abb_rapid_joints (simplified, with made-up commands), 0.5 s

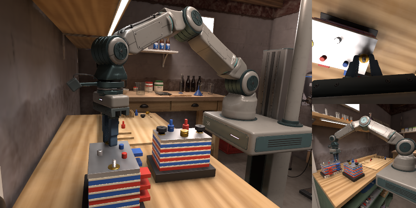R joints -9 53 26 68 -23 64 13, 653 251 997, 0 0 -100, 39 -92 0, 23. Torso joints 589. Base. Camera 680 756 1180, -28 -95 -17, -96 27 4
MoveAbsJ [-9.2,52.9,26.1,68.0,-22.9,63.7,13.1], v10, fine, tool0;
g_MoveTo 23.3;
Set_torso [589.2];
Set_base [0.0,0.0,0.0];

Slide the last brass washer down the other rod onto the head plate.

MoveAbsJ [-9.1,52.5,26.1,67.7,-22.7,64.4,13.0], v10, fine, tool0;
g_MoveTo 36.3;
Set_base [0.2,0.0,0.0];
